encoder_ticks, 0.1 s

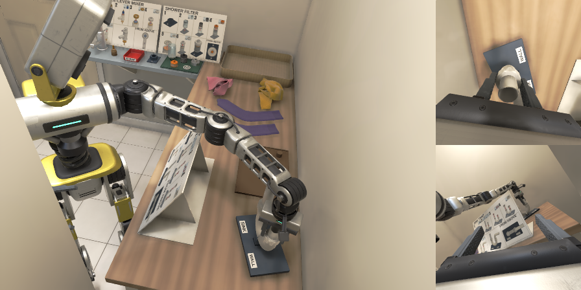R joints -49 10 -2 128 -60 59 -88, 216 -59 136, 46 85 26, 85 -34 -41, 110. L joints 88 39 -92 33 -88 87 -59, 576 444 132, 0 0 -100, -80 -60 0, 49. Torso joints 471. Base. Camera 878 -15 923, -61 43 -67, 50 86 10
1494,2162,2022,3510,1366,2716,1051,110,3048,2494,1006,2428,1042,3040,1374,49,471,0,0,2048

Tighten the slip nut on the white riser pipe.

1493,2162,2023,3510,1367,2717,1049,110,3047,2502,1010,2445,1039,3039,1079,40,471,0,0,2048
